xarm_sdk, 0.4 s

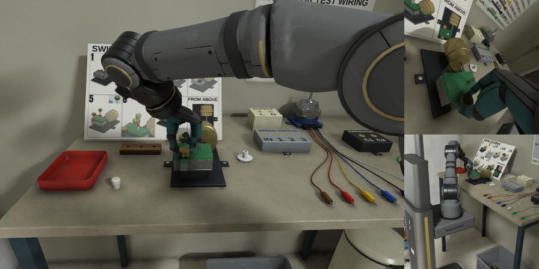R 395 317 941, 0 0 -100, 55 -83 0, 11, tips 12 22 104, 13 54 105, 5 36 60. Base. Camera -33 319 1179, 90 -8 -42, -7 -100 4
arm.set_servo_cartesian([395.0, 317.4, 940.6, -179.9, -0.2, 33.5])
arm.set_gripper_position(112)
arm.move_thumb(12.5, 21.8, 104.3)
arm.move_index(12.8, 53.8, 105.1)
arm.move_middle(4.9, 36.2, 59.7)
base.move(0.0, 0.0, 0.0)

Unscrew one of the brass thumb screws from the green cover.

arm.set_servo_cartesian([395.5, 317.0, 943.0, -180.0, 0.0, 64.5])
arm.set_gripper_position(0)
arm.move_thumb(14.6, 35.6, 100.4)
arm.move_index(15.1, 41.3, 101.4)
arm.move_middle(5.0, 36.3, 55.2)
base.move(0.2, 0.2, 0.0)
